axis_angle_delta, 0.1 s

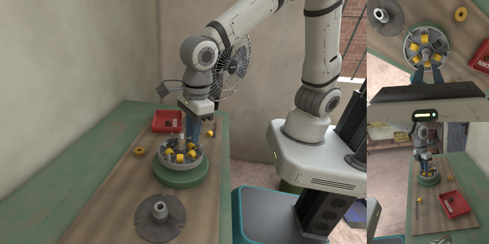R 476 299 119, 1 1 -100, 63 -77 0, 23. Camera 416 734 413, 17 -85 -50, -98 -22 3

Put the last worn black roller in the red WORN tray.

position: 0.4 -0.6 1.0; rotation: 0.00 0.00 -1.00 6.0
